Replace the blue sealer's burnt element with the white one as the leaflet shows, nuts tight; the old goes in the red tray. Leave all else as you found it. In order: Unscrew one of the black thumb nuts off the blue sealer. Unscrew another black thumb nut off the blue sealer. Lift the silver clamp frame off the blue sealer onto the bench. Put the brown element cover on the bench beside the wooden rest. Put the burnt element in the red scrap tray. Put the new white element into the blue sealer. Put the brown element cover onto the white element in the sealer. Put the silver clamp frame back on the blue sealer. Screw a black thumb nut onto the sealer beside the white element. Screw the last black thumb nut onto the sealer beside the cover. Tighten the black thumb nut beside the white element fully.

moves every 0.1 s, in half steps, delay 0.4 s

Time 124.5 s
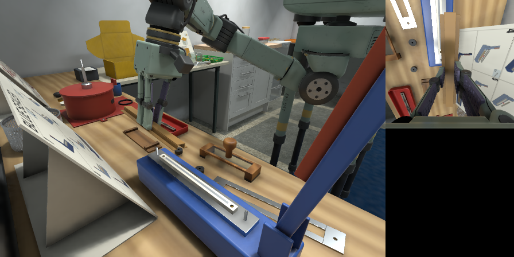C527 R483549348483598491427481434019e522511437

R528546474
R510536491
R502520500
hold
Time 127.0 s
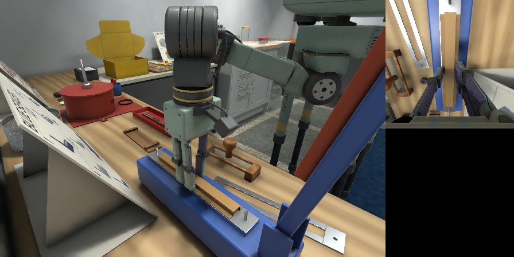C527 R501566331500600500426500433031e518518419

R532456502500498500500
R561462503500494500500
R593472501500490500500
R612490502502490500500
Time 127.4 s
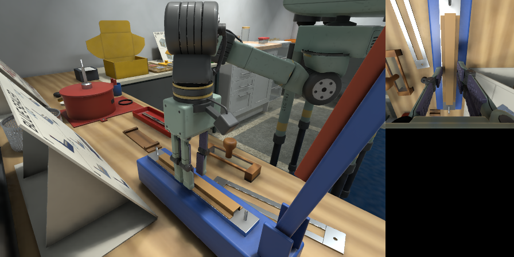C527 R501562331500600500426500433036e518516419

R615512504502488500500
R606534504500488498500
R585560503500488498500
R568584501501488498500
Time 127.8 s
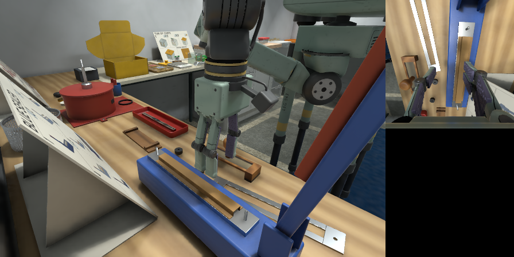C527 R519557331499600500430499429060e520512420

R541590500501490498500
R523582500500492498500
R509562502
R504542501
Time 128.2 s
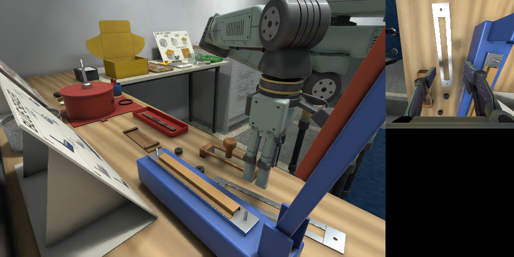C527 R538568332499600500437500423060e519514420

R500520500
hold
hold
hold
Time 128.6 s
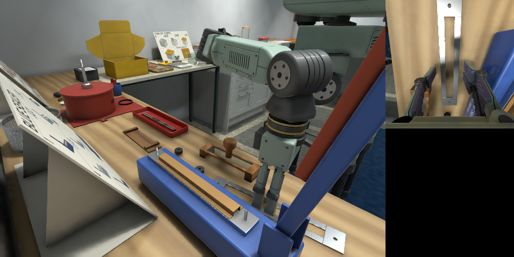C527 R541582332500600500440500420060e517520419

hold
R500508500
R502516500
R502520500
R500518500
R500512500
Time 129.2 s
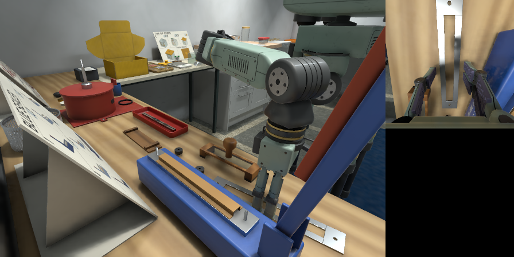C527 R541583332500600500440500420060e517521419

R500504500
hold
R500500500500498500484
hold
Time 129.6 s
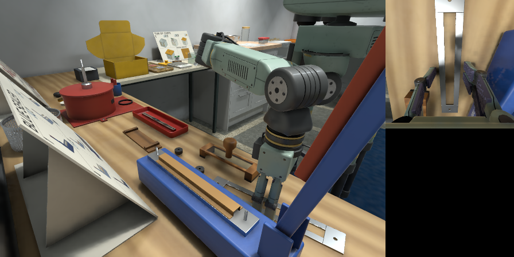C527 R541587332500600500440500420060e516523419

R500500500500500500500
hold
hold
hold
hold
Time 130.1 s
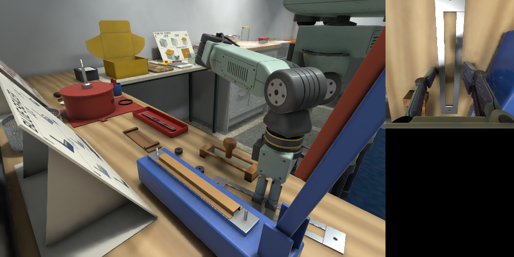C527 R541587332500600500440500420052e516523419

hold
R500482500
R498458499
R487424499
R475404500
R456394499
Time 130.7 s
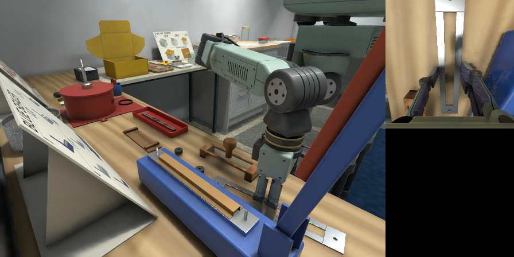C527 R541587332500600500440500420047e517522419

R442396498
R432398499500504500500
R428400500500506500500
R425400499500508502500
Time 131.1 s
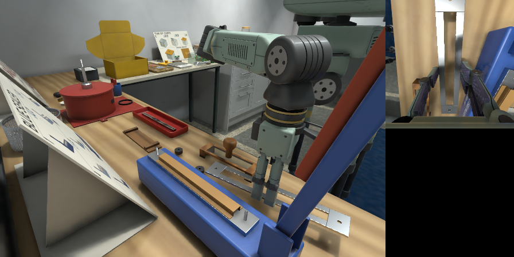C527 R537570332500600500440500420047e519515420

R427400496500510502500
R434410498500510502500
R438418499500508502500
R446444499500506502500
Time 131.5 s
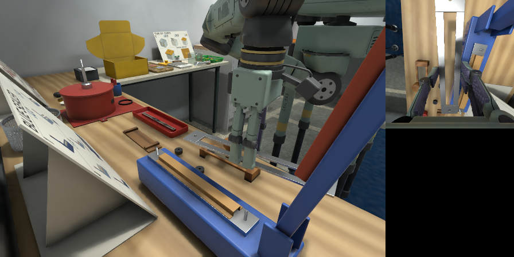C527 R523548332501600500438500422047e522508419

R454474497500506502500
R464524497500506502500
R473566499500508502500
R482600501500508500500
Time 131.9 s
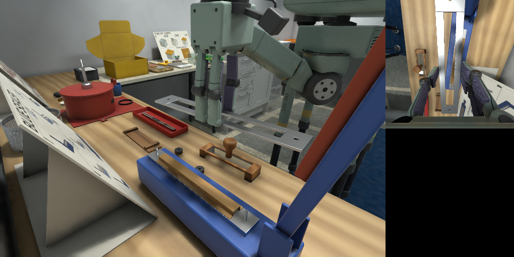C527 R509529332501600500433500426047e526502413

R490610501500508500500
R496604499500506500500
R498586499500504500500
R500560500
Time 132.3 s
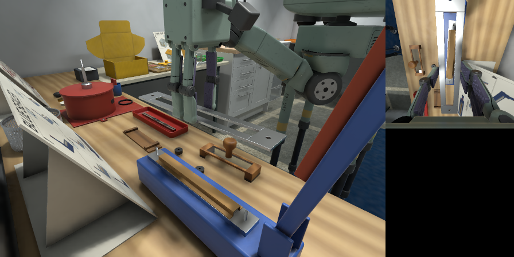C527 R502537331500600500429500429047e523507414

R500538500498502500500
R500518502
hold
R500500500
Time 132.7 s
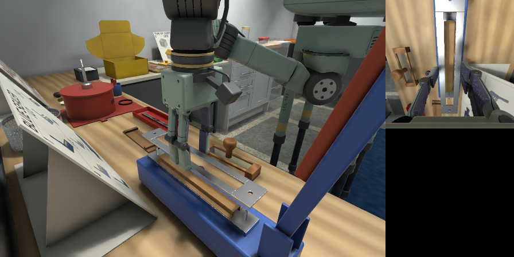C527 R501557331500600501426500432047e519516417

hold
hold
R500504500
R500508500
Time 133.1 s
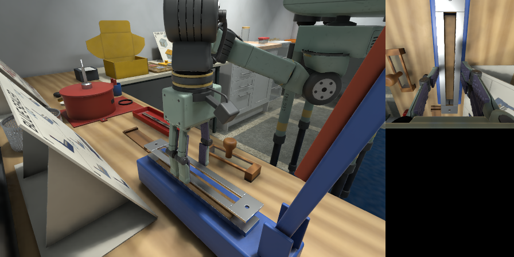C527 R501561331500600500426500433047e518517419

R500510500
R500510500
R500510500
R500510500
R500510500
R500510500
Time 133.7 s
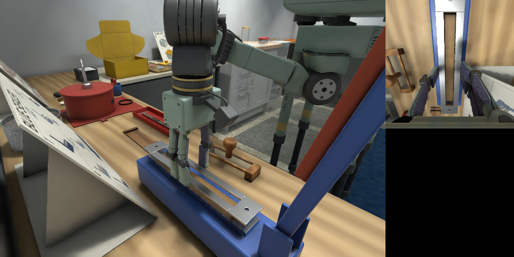C527 R501563331500600500426500433047e518518419

R500512500
R500512500
R500508500502500500500
hold
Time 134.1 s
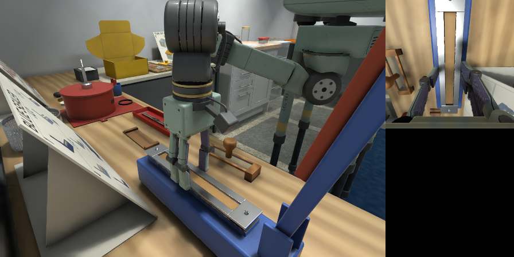C527 R501565331500600500426500433047e518519419

R500500500500500500500
hold
hold
hold
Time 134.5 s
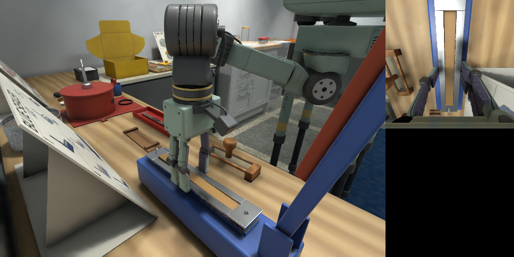C527 R501566331500600500426500433047e517519419

hold
hold
R500500502
R500498502
hold
R502498500
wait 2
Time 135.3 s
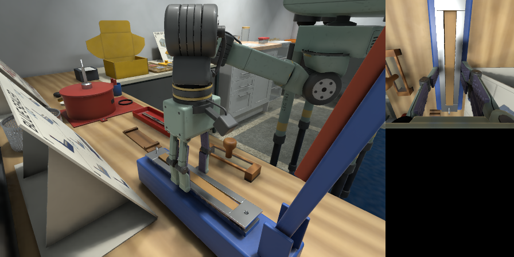C527 R501566331500600500426500433047e517519419

hold
R501500498
R501500496502502500500
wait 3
R500498500
R500488500
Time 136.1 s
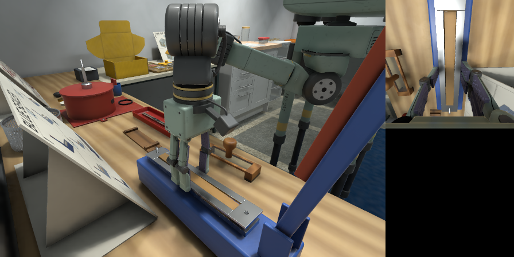C527 R501566331500600501425501433047e518519418

R500474500
R500466498
R500458498
R502436500500496500500
R502410501500494500500
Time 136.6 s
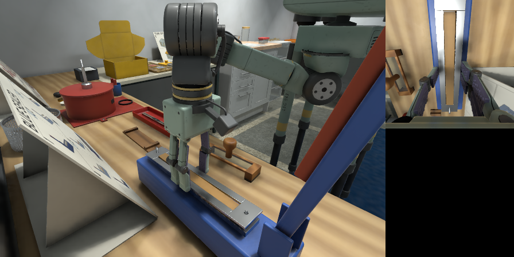C527 R501564331500600501425501433047e518518418

R504388501500494500500
R510380498500492500500
R518394497500492500500
R525418500500492500500
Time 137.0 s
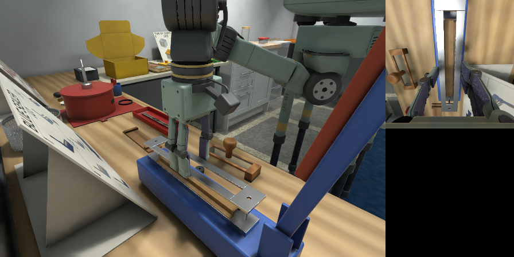C527 R501553331500600500427500432047e520512416

R533468502500494500500
R548512502500494500500
R565554502502492500500
R575580501502490500500
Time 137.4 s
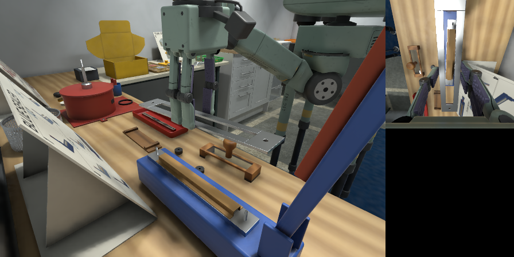C527 R504529331500600500430500428047e526502411

R583596501500490498500
R583596501500492498500
R583602503500492498500
R579606502
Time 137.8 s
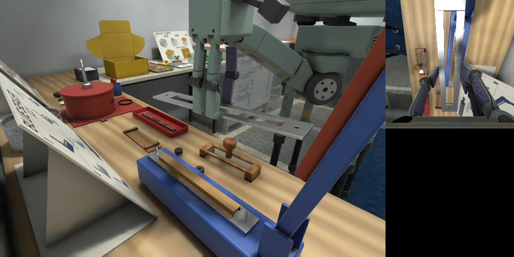C527 R515534331500600501434500424047e524505416

R563612503500498498500
R544612501
R525600500
R513582501
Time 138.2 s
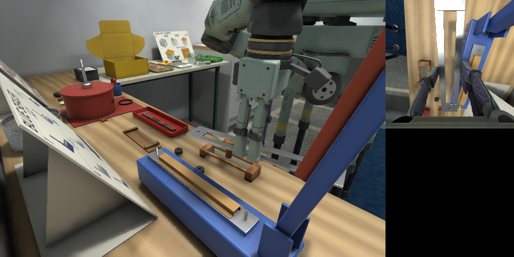C527 R533555331499600500439500420047e520512419

R504554501
R502536500
R500526500
R500520500500500500512
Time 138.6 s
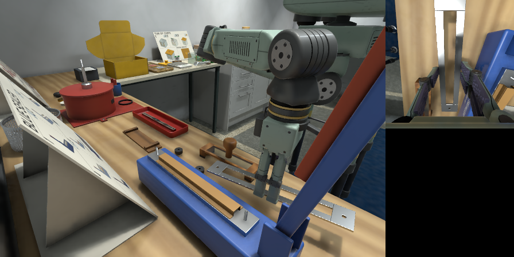C527 R541578331500600501440501420047e517521418

R500510500
R500504500
hold
hold
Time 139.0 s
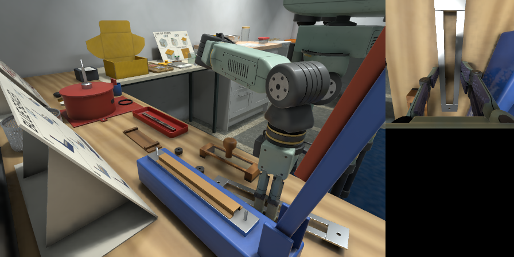C527 R541586331500600500440500420047e516523418

hold
R500482500500500500471
R498460500
R494432500500502500500
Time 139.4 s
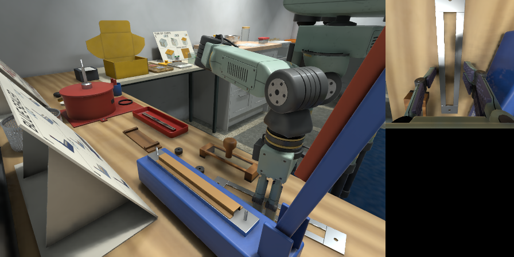C527 R541587332500600500440501420059e516524418

R485414500500506500500
R467402500500510500500
R446406499500510500500
R421422498500512500500
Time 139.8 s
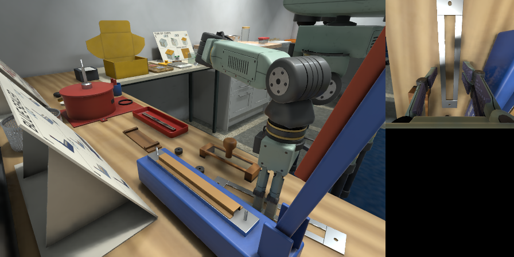C527 R541579331500600500439500421048e517520419

R402446496500512500500
R390468497500512502500
R388486498500512502500
R402506498500510502500
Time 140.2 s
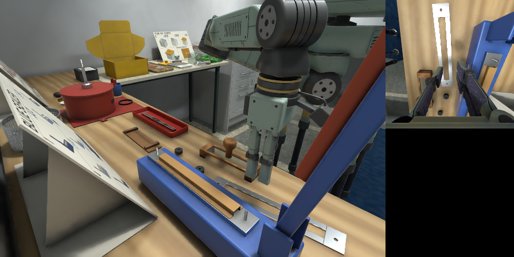C527 R530559331501600500433500426030e520513420

R423522497500506502500
R452528498500504502500
R477528500
R494520500
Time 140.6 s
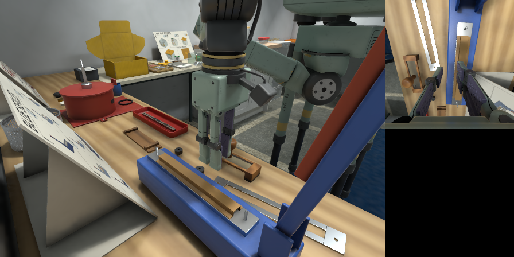C527 R508555331501600500427500431030e519514419

hold
hold
R500500500
hold
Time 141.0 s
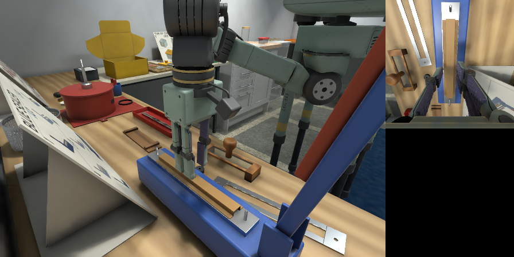C527 R501560331500600500426500433030e518517418

hold
R500508500
R500516500
R500520500
R500520500
R500518500
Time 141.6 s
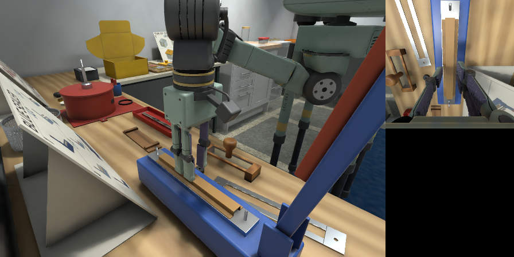C527 R501561331500600500426500433030e518517418

R500516500
R500510500
hold
hold
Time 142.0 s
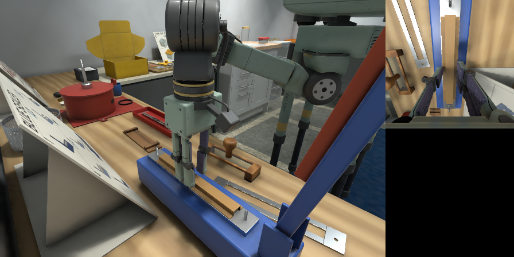C527 R501565331500600500426500433030e518519418

R500500500500500500484
hold
hold
hold
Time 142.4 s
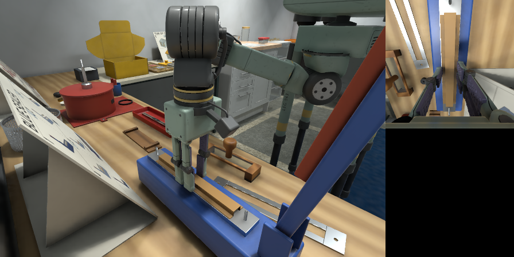C527 R501566331500600500426500433030e517519419

hold
hold
hold
R499500502
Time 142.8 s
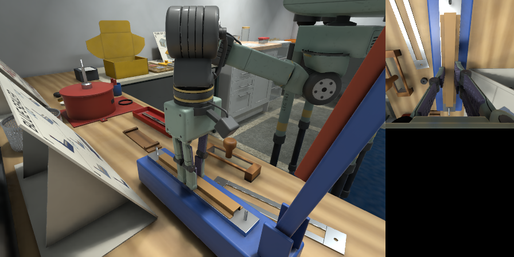C527 R501566331500600500426500433019e517519419

hold
R499500502
hold
R498500500
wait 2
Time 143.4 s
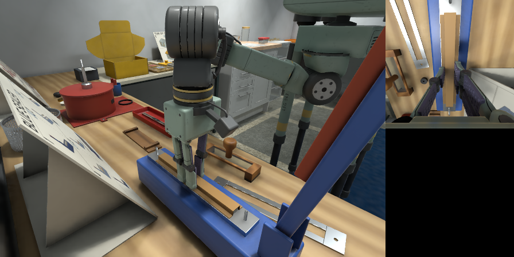C527 R501566331500600500426500433019e517519419

hold
R500500500500500500512
hold
hold
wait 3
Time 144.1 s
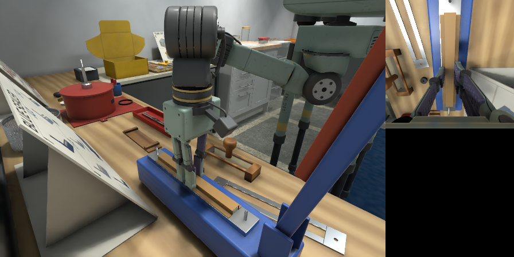C527 R501566331500600500426500433020e517519419

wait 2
R502482501500500500529
R506464500
R531456500500498500500
R560460501500494500500
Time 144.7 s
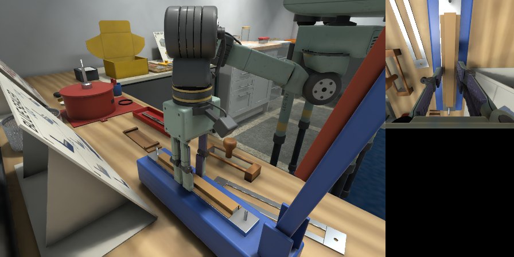C527 R501566331500600500426500433031e517519419

R591474501500492500500
R612490502500490500500e510476508
R614512502502488500500
R606532502501488498500
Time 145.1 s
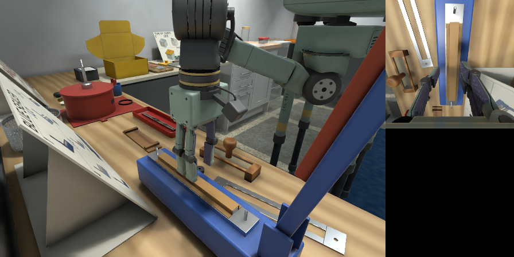C527 R507558331500600500427500431053e519515419

R587560500500488498500
R568584501500488498500
R544590501501490498500
R523580500500494498500
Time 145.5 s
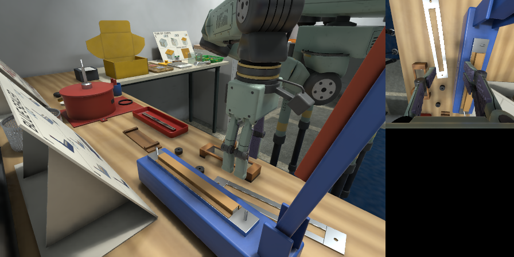C527 R530560331499600500433500426060e520512420

R510562499500496498500
R502540500
R500518500500498500500
hold
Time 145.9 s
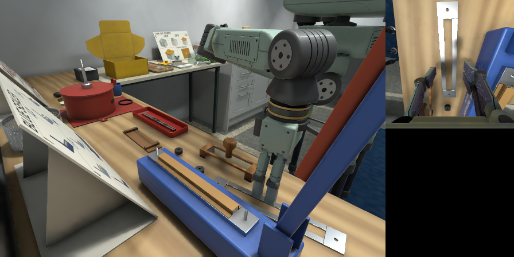C527 R541578332500600500439500421060e518519419

R500500500
R500500500
hold
hold
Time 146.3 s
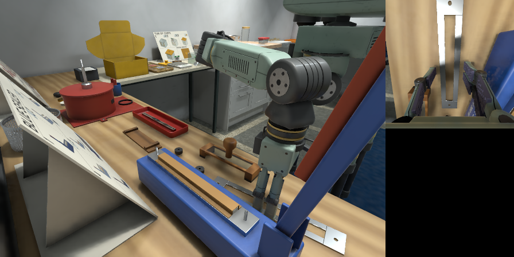C527 R541583332500600500440500420060e517521418

R500508500
R500516500
R500520500
R500518500
R500512500
hold
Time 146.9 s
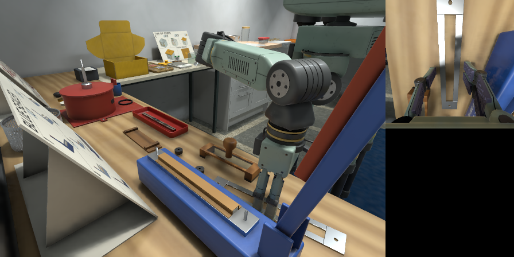C527 R541585332500600500440500420060e517522418

hold
R500502500500500500484
hold
hold
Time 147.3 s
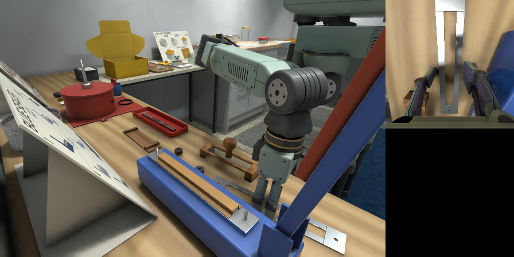C527 R541587332500600500440500420060e516523418

hold
hold
hold
hold
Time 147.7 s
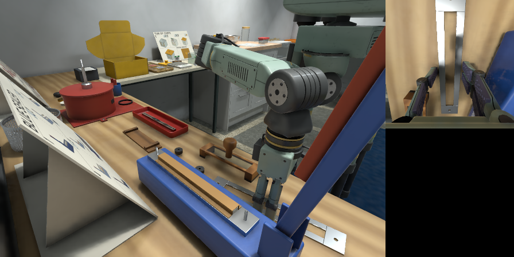C527 R541587332500600500440500420047e516523418

hold
R495488503
R486470510
R466442519
R446422530500502500500
R427408531500510500500
R416408526500518500500
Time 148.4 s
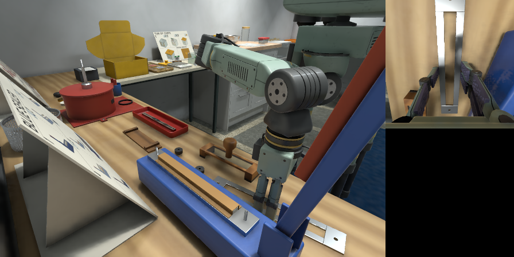C527 R541585332500600500440500420047e517522420

R401416507502522500500
R394434488502524500500
R399468470500516502500
R412498463501508504500
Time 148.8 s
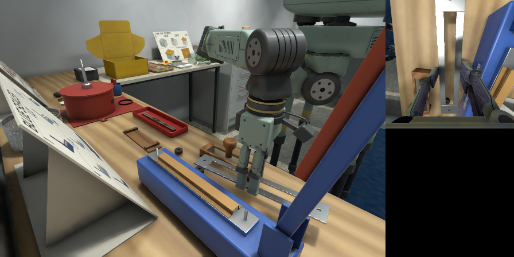C527 R528568338500600499436500423047e519516428

R442520467
R470528479499500502500
R489520490
hold
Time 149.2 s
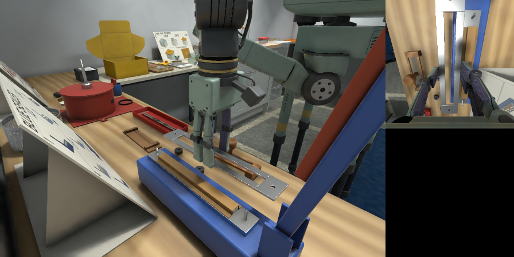C527 R507557335501600500426501432047e519514421

hold
hold
hold
R500504500
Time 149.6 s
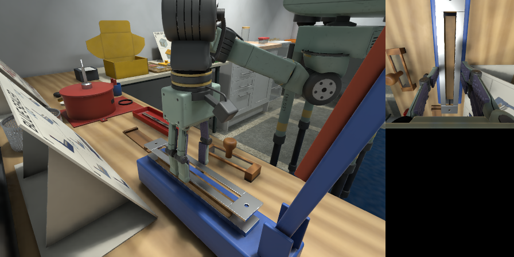C527 R500561332500600500426500433047e519516419

R502508500
R502512500
R500512500
R500510500
R500510500
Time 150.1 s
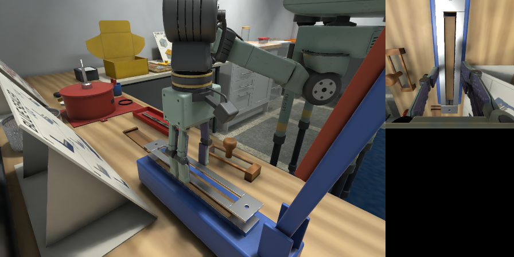C527 R500562332500600500426500433047e518517419

R500510500
R498510500
R498514500
R498518500
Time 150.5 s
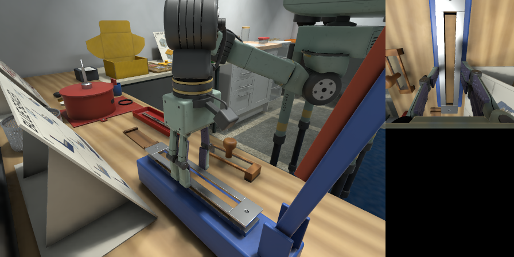C527 R501564331500600500426500433047e518518419

R500500500
hold
hold
hold
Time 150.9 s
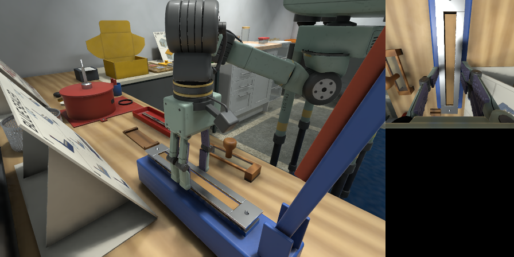C527 R501565332500600500426499433047e518519419

hold
hold
R500498500
R498498499
